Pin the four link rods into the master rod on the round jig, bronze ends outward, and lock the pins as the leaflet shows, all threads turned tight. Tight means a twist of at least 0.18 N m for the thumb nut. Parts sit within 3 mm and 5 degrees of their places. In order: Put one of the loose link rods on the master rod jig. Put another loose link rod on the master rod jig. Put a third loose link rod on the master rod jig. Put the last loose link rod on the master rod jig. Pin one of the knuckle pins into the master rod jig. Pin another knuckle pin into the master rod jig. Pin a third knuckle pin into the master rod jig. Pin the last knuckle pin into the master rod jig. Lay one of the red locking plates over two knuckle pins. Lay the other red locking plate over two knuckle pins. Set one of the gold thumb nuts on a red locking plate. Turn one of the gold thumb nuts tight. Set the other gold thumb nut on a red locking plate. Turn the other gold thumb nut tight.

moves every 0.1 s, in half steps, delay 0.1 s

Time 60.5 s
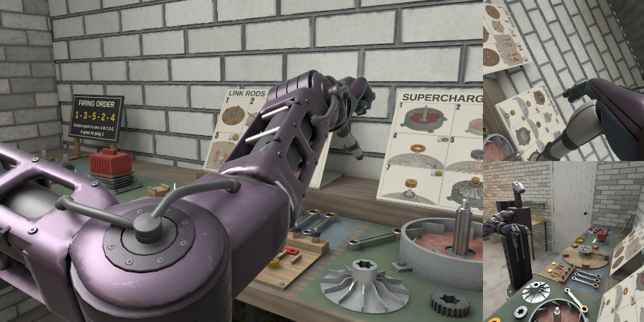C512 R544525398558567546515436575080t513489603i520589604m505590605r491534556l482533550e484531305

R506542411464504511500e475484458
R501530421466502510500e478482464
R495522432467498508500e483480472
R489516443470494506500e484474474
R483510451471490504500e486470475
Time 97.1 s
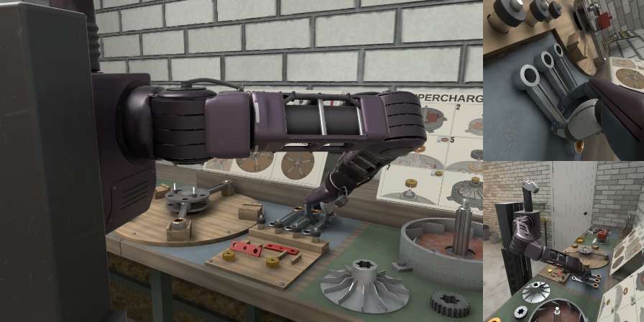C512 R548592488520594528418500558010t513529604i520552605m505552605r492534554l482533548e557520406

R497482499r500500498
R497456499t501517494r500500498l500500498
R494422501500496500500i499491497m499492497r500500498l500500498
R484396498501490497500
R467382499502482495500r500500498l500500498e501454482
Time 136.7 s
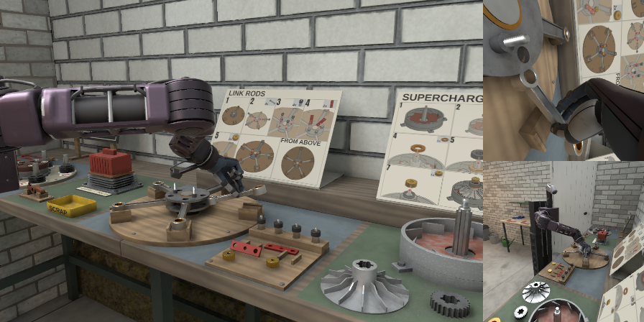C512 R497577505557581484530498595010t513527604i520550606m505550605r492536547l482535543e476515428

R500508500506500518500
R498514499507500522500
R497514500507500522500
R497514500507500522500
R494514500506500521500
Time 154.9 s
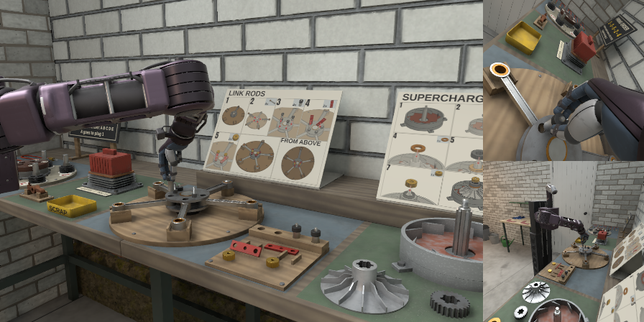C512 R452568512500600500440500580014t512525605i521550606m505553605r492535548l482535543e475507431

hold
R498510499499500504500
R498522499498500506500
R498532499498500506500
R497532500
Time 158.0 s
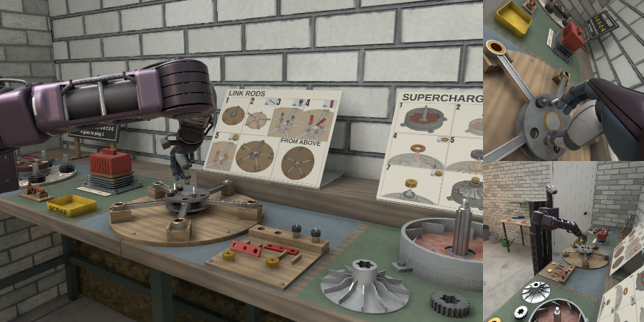C512 R467567503515597518453491588032t513517604i520562605m505562605r492534556l482533550e476507409

R607506415524540478500e480524388
R611506419515540486500e477524410
R617504421506540492500e477526425
R622506422499542504500
R623504424493542515500
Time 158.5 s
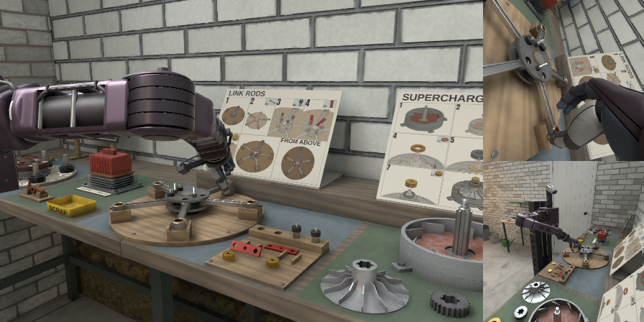C512 R495568484534591525482481596032t513517604i520562605m505562605r492534556l482533550e471513388

R626504426487542528500
R625504428483540538500
R615504433482536545500
R599508443482532545500
R565524464487522534500
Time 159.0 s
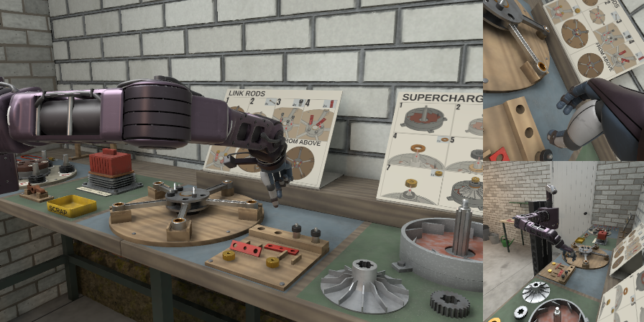C512 R521570467516598507515491598032t513517604i520562605m505562605r492534556l482533550e472514390

R531540485492510519500
R508534497e506510526
hold
hold
hold
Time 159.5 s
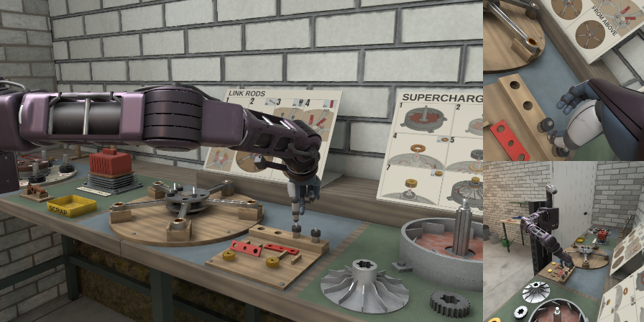C512 R530576461500600500525500597032t513517604i520562605m505562605r492534556l482533550e475516400

hold
R496516502
R494530500
R494540500
R497534500
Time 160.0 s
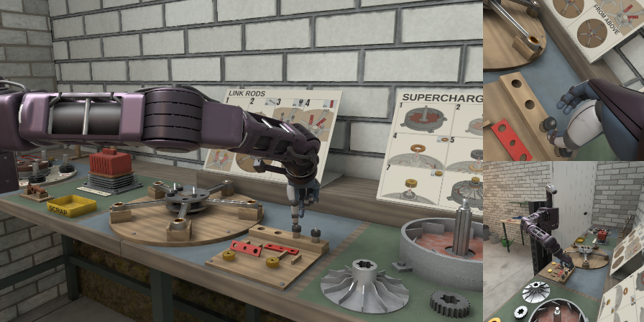C512 R529578462500600500525500597032t513517604i520562605m505562605r492534556l482533550e475517400

R497522500
R499508502
hold
hold
hold
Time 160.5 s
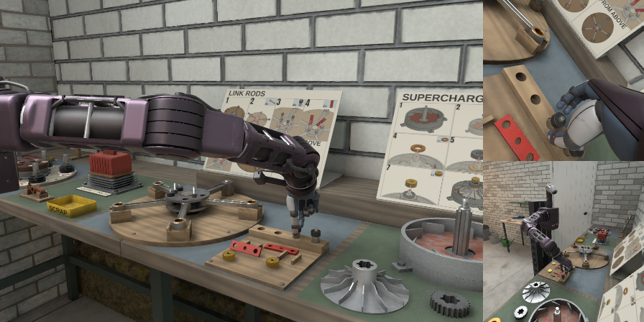C512 R529583462500600500525500597032t513517604i520562605m505562605r492534556l482533550e475520401

Rt500504500i500495500m500496500
hold
Ri500495500m500496500
Rt500503500i500495500m500496500
Ri500495500m500496500
Rt500503500i500495500m500496500
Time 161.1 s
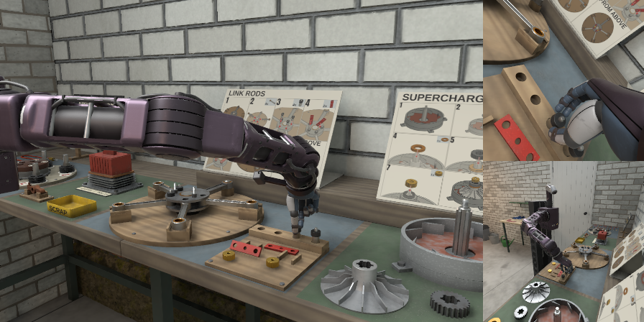C512 R529583462500600500525500597021t513521604i520554605m505556605r492534556l482533550e475520401

Ri500494500m500496500
Rt500503500i500494500m500496500
Rt500499500i499499499m500495500
Ri499501499m500495500
Rt500504499i499496499m500499499r500500499
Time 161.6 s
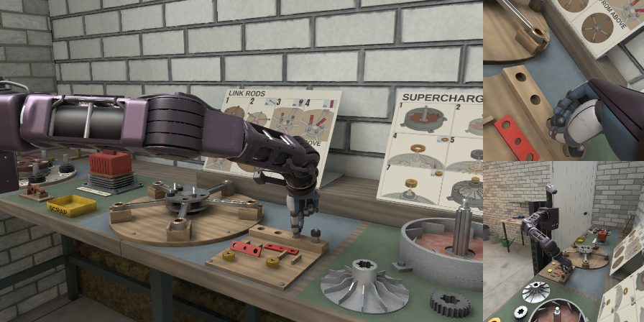C512 R529583462500600500525500597017t513521604i520551605m505551606r492534556l482533550e475520401

Rt501510498i499493499m500499499r500500498l500500498
Rt500508499i499495499m500500499r500500497
Rm500498499l500500498
R497482500t501507499i499495499r500500498l500500498
R497452500r500500498
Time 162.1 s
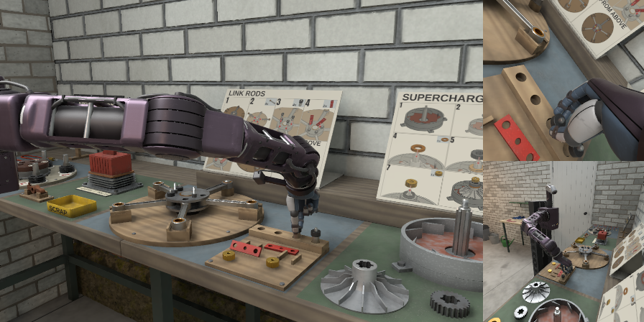C512 R529583462500600500525500597015t512523604i520550606m505551605r492534553l482533547e475520401

R495414503503500497500i499494498r500500498l500500498
R486384507504498493500t501508498m500497499r500500498e492450472
R465388523508494478500t501509498r500500498l500501498
R434412549515484458500t501510497i499494498m500496498r499500498
R405450574521476447500l500501498
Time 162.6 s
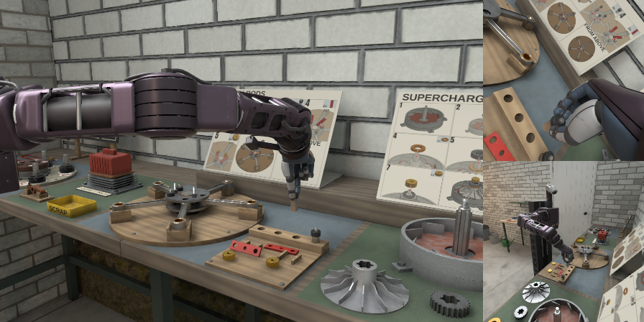C512 R524561466514599505521492598014t512523604i520549606m505551605r492533550l482534545e472511392

R389470590523470449500r500501498
R384484596521468463500i499493498
R386492597513468479500e509490526
R388500597503468497500e517478551
R391502597494468510500t502510498r499501499l500501499
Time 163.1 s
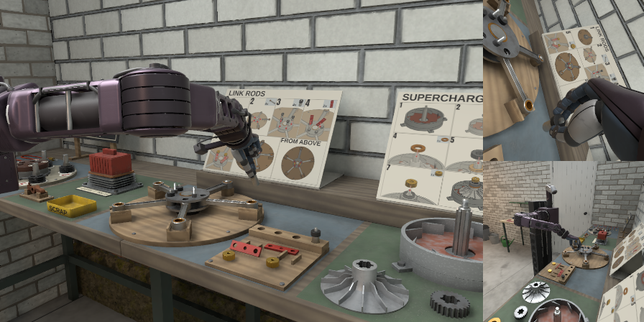C512 R499557488535590524492477597014t512523604i521549606m506551605r492534548l482534543e472509392

R396504598482470524500
R400508599469470534500
R409514591462474538500
R424526577462478538500
R447538550471484528500
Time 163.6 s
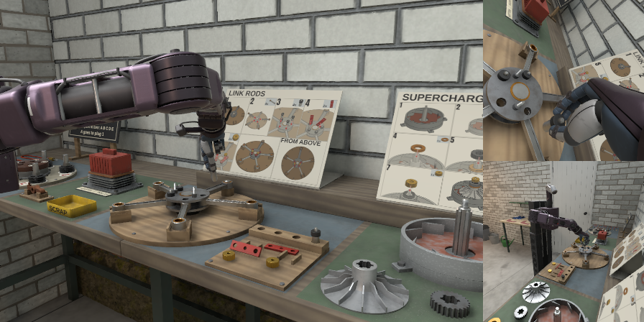C512 R477560509507600507474495596014t513523604i521549606m506551605r491535547l482535543e476505420

R472548523e500522552
R490542505496498505500e500516518
hold
Ri498493497m499497499r500501500
R497498500
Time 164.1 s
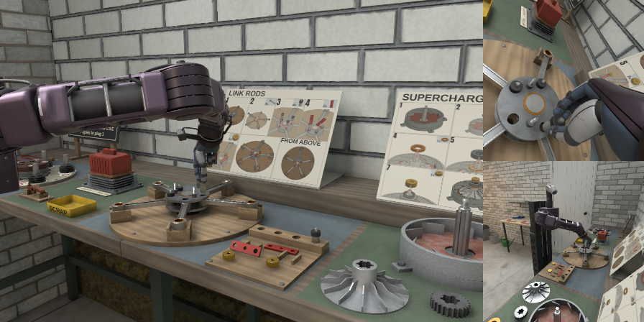C512 R473568512500600500471500596014t513523604i521549606m505551605r491535547l482535543e476508427

hold
R497500500
R496510502499500502500
R495522503
R496530502497500500500
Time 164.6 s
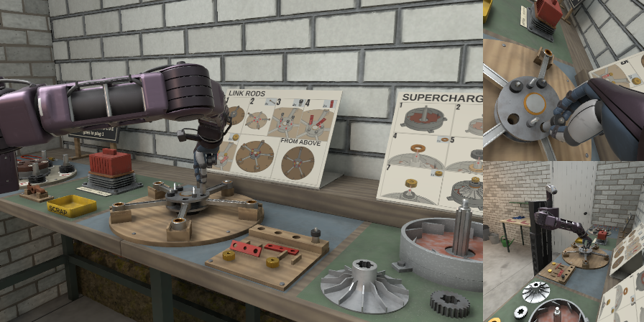C512 R473569512499600500471500596014t513523604i520549605m505551605r491536547l482535543e476508427

R497532500
R497532500
R497530500
R497520500
Rm501498499
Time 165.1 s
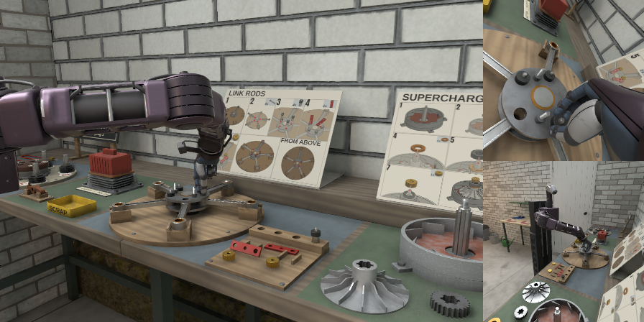C512 R473577513499600498471501596014t513523604i520549605m505551605r491536547l482535543e476512429

hold
hold
Rt501505499i499496499m500499500
Rt500499500i500499500m499500500
Rt500498500i500502500m499502500
Rt500496500i500504500m499504500
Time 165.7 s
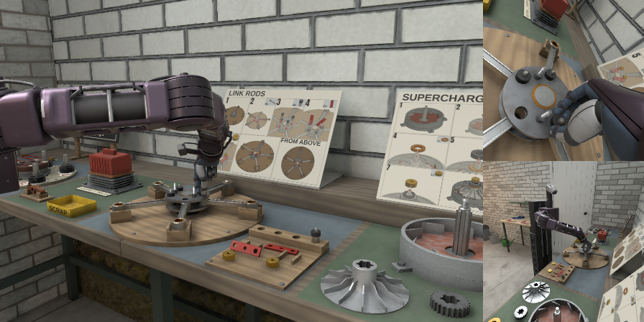C512 R473577513499600499471501596015t513522605i521549606m505551605r491536547l482535543e476513429

Rt500492500i500512500m500509500r500500501l500500501
Rt500494500i500512500m500508500r500497503l501497503
Rt500498500i499508500r500498505l500499503
Rm501503500r500499503l501498505
Rt500502500r500500502
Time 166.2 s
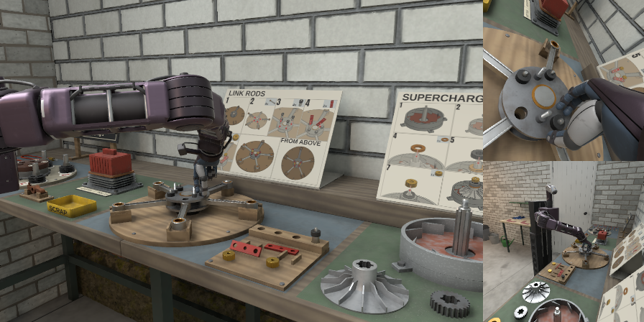C512 R473577513499600499471501596033t513515605i520561606m505560605r492534550l482533545e476513429

Rr500500502l501499503
hold
Rr500500502l500500501
R498482499r500500502l500500501
R498454499
R514438483509506492500r500500502e501466462
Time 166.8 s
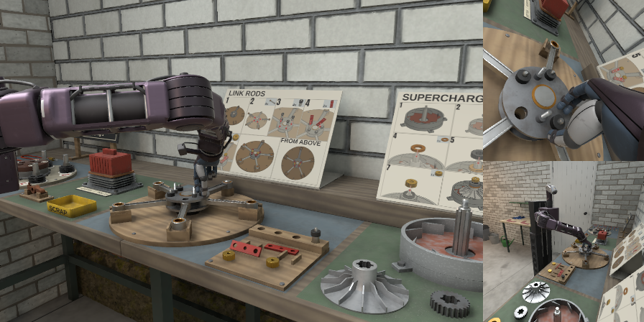C512 R473577513499600498471501596032t513517605i520562606m506562605r492534554l482533549e476513429

R542444457524514478500e502464418
R570468428537524466500e499474384
R585488412541528461500e494506369
R592500408536532465500e487532371
R595506407527532471500
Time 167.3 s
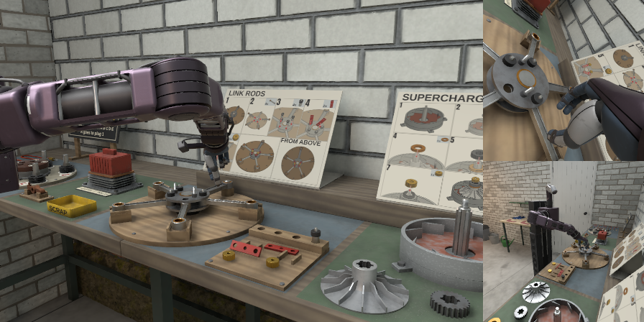C512 R485567502519597517482486597032t513517605i520562606m506562605r492534556l482532550e476507409

R599506408517532480500
R602506408508534488500
R604504410501534498500
R605506411495534509500
R611504410490536523500
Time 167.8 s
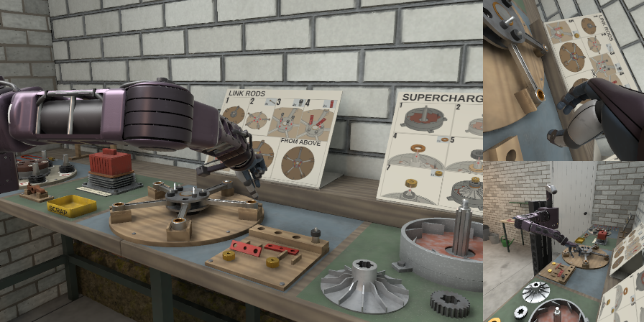C512 R512568478537590521509474596032t513517605i520562606m506562605r492534556l482532550e471515387

R612504409484536537500
R606502417483532548500
R592506429483526551500
R567516449486520544500
R536534473492512528500
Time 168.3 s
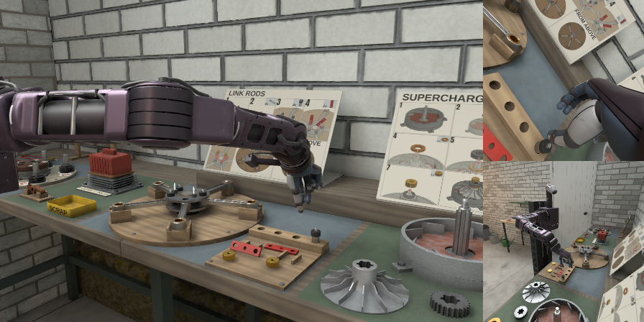C512 R534570459512599504537492593032t513517605i520562606m506562605r492534556l482532550e473515393

R512538489
R500524497
hold
hold
R497498500
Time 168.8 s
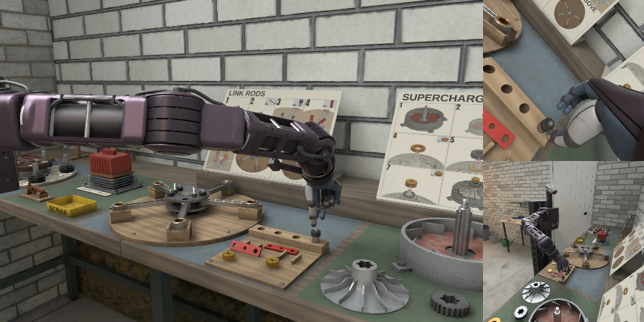C512 R539576455500600500542500591032t513517605i520562606m506562605r492534556l482532550e475518401

R499502502
R499514502
R496528502
R497536500
R497534500
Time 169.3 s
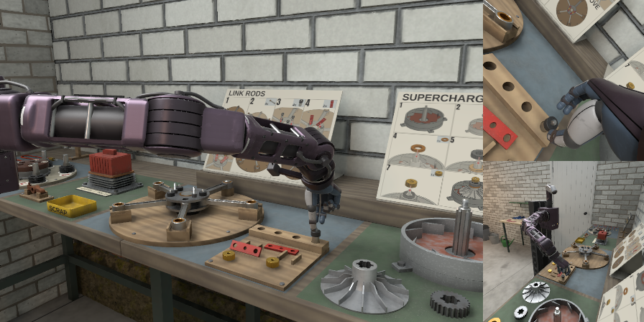C512 R539580455500600500542500591032t513517605i520562606m506562605r492534556l482532550e475520402

R497522500
hold
hold
hold
Rt500505500i500494500m500495500
hold
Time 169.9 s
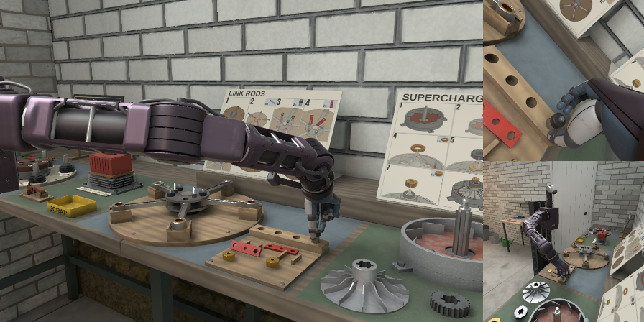C512 R539583455500600500542500591032t513517605i520561606m506562605r492534556l482532550e475522402

Rt500505500i500494500
Rt500505500i500494500m500495500
Rt500504500i500494500m500495500
Rt500504500i500493500m500495500
Rt500499500i500498499m500495500
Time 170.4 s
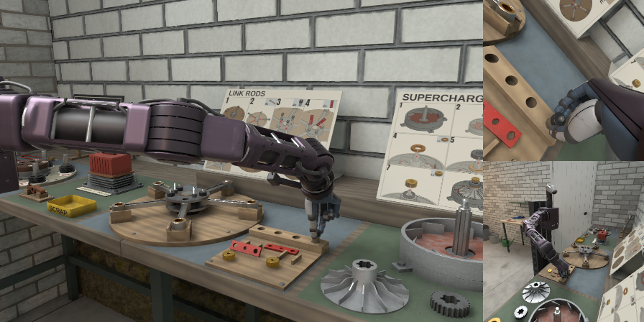C512 R539583455500600500542500591016t513523605i520552606m506553605r492534556l482532550e475522402

Rm500495500
Rt500505499i500496499m500499500
Rt501511497i500494499m499499499r500500499
Rt501512497i499494499r500500497l501500498
Rm500497498
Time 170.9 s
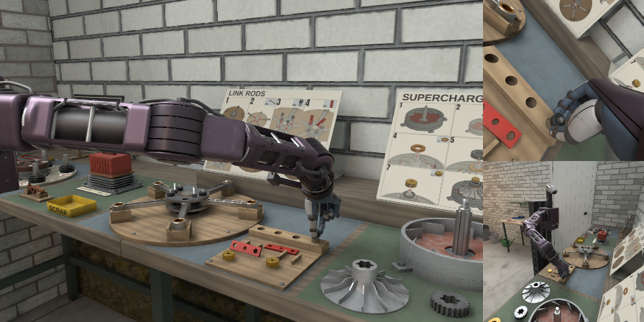C512 R539583455500600500542500591015t512524605i521551606m505552605r492534555l482532550e475522402

Rt501509498i498493498
Rr500500498l500500498
R497482500r500500498
R497452500
R493416502500500497500t501510498r500500498l501501498
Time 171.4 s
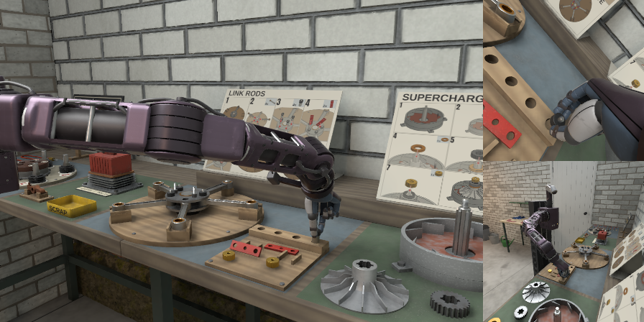C512 R539580455500600500542500591014t512524605i520551606m506552605r492533551l482533546e475521401

R485386505501498493500r500500498e490448465
R463388519506492481500t502512497i499493498r500500498e485446447
R433416535510484467500t502513496i499492497m499496498r500501498l500500498e474464425
R406452551513476454500
R387470564516470453500t502512497l500501499
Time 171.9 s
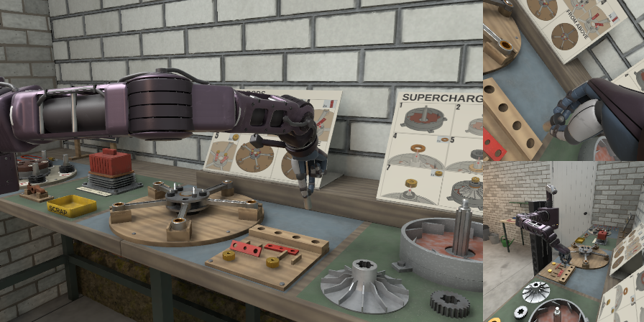C512 R532561460515599504535490593014t512524605i521550606m505552605r492534549l482533544e472512392

R377482574515468460500r500501499
R373490578512466471500
R371494580508466481500
R374498579502466494500
R377500582496466505500r499501499l499501499e519482542
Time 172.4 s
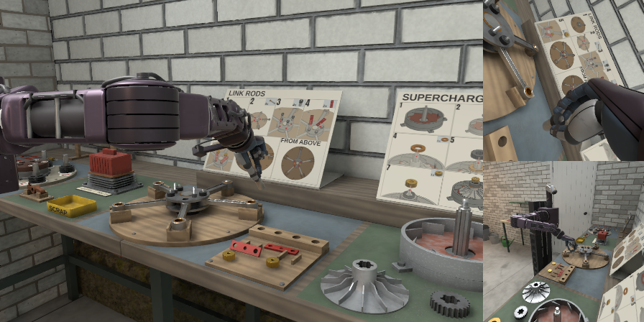C512 R501557479537590522503475597013t512524605i521550606m505551604r492535548l482534543e469513383

R386502587488466514500e527468570
R390504592481464523500
R388506591471466531500
R390510582467468535500
R397520562466472534500
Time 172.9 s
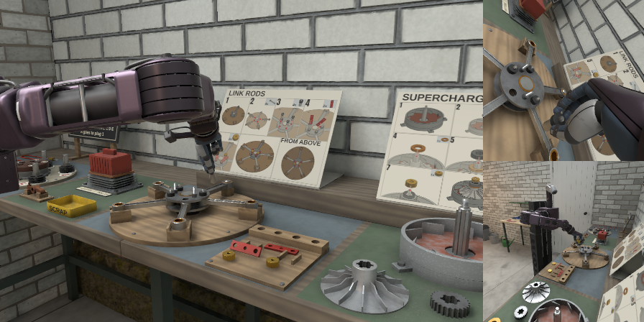C512 R474558499514598513480490597013t512524605i521550606m505551604r491536547l481535542e475505406

R414534542470478529500
R449544520481488516500e503508558
R478548507e502512528
R494534500499500502500
hold
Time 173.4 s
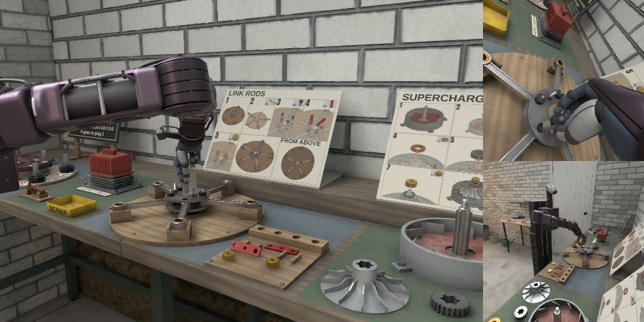C512 R463568504500600500471500596013t512524605i521550606m505551604r491536547l481535542e476506419

hold
hold
R498510499502500504500t503512497i497491497
R498522499503500505500
R498532499503500505500
R497530500
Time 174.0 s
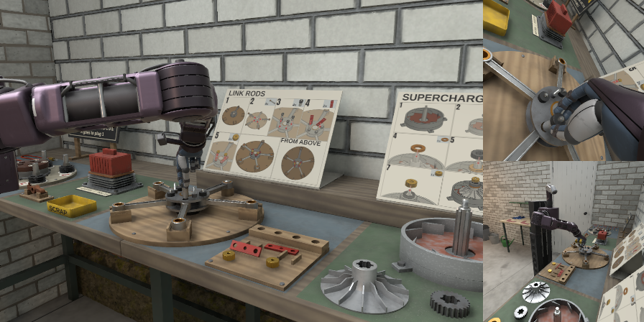C512 R463570504498600500471499596014t512524605i520551606m505551604r491536547l481535542e476508419

R497530500
R497528500
R499520502m501497499
hold
R497500500
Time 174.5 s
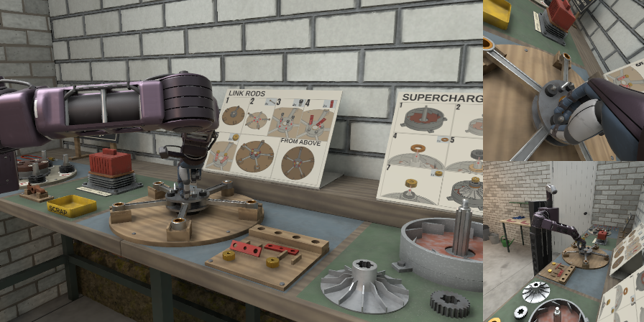C512 R463577504496600501471498596014t513524605i520551606m505551604r491536547l481535542e477513420

hold
hold
Rt501506499i499495499m500499500
Rt500501500i500499500m499500500
Rt500498500i500502500m500502500
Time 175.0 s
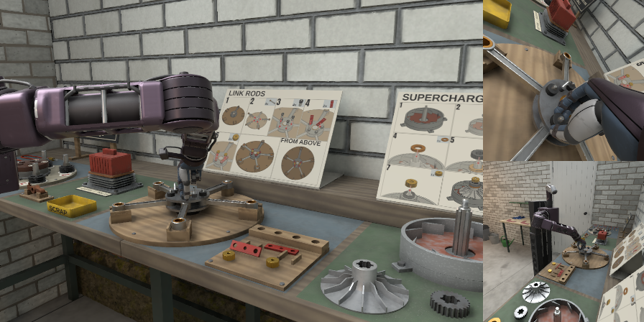C512 R463577504497600501471498596014t513524605i520551606m506551605r491536547l481535542e477513420

Rt500496500i500504500m500504500
Rt500493499i500511499m501509500r500500501l500500501
Ri500509499m500507500r501497503l501498503
Rt500498499i500506499r500498505l501497504
Ri500501500r500499503l501499503
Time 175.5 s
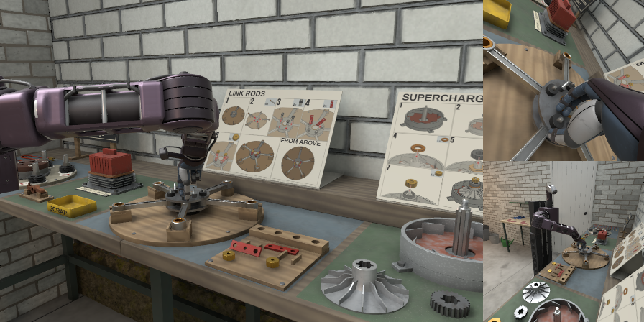C512 R463577504497600501471498596031t513517604i520561605m506560605r492534549l481534544e477513420

Rt500501500r500500502l500500502
Rr500500502l500500501
R497484500l500500501
R497460500r500500502l500500501
R497440500r500500502l501500501e498470487
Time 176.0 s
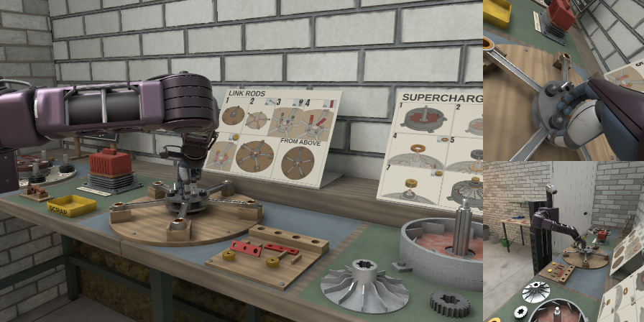C512 R463576504497600501471498596030t513517604i520561606m505560605r492534553l482533547e477512420

R497436500l501500501e497468492
R497450500r500500502l500500501
R498472499l500500501
Rl500500501
hold
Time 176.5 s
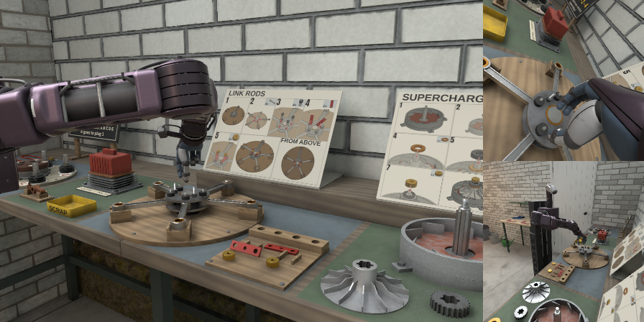C512 R463565504497600501471498596030t513517604i520561606m505560605r492534555l482533549e476507418

Rl500500501
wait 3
R497500503l501500500
hold
R497500500
hold
hold
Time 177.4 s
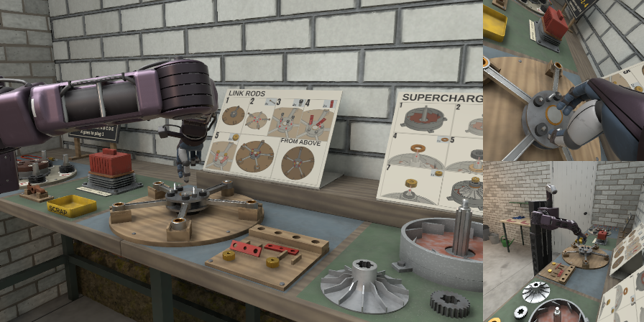C512 R463565504497600501471498596030t513517604i520561606m505560605r492534556l482533550e476507418

hold
Rt500498501i500504501m500497499
Rt500489502i498513502m499486489
Rt500479501i496522500m499478474
Rt500476498i496523497m500480466
Rt500482497i495515496m501491473
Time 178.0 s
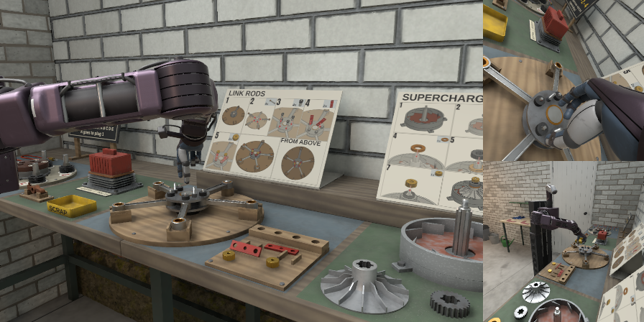C512 R463565504497600501471498596044t513503606i517578607m504542587r492534556l482533550e476507418

Rm501499484
Rm500500492
Ri499501500
hold
Rt500502501i499498501m500500499
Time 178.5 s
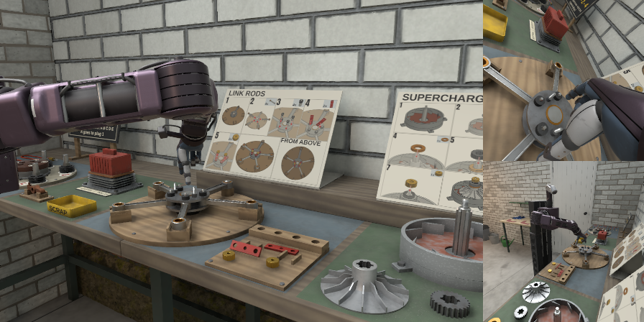C512 R463565504497600501471498596060t512490603i513589604m505537564r492534556l482533550e476507418

R505500494505496494500i500498501
R517504480514492483500
R534510458527484468500
R547516432535478456500
R556520406529470451500
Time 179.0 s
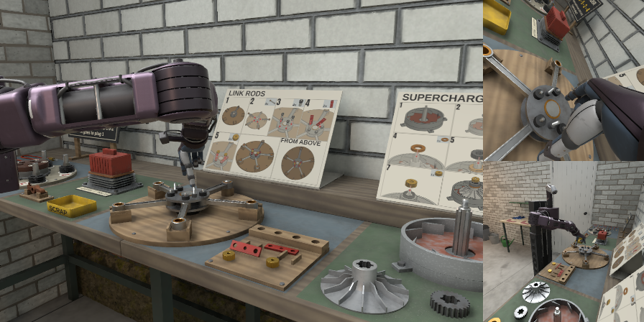C512 R468566500509599513463491593057t513492604i513588604m505537563r492534556l482533550e476510406

R559522388513468454500e471528380
R564524381497466463500e468520402
R570524384485464471500
R577526385487462478500
R580526384497460482500
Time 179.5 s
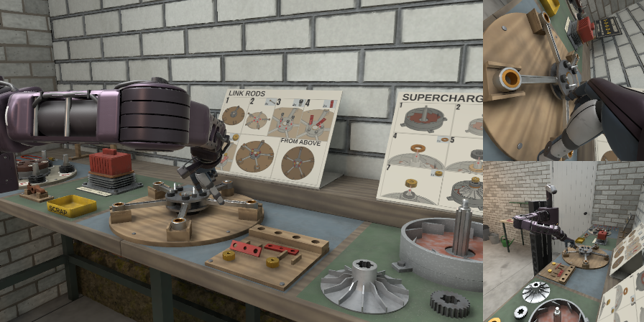C512 R484572474534591524438502578057t513492604i513588604m505537563r492534556l482533550e468516383

R575526391514460483500
R566528401531462482500
R548534428534472485500
R527546460523484488500
R509540487511492493500
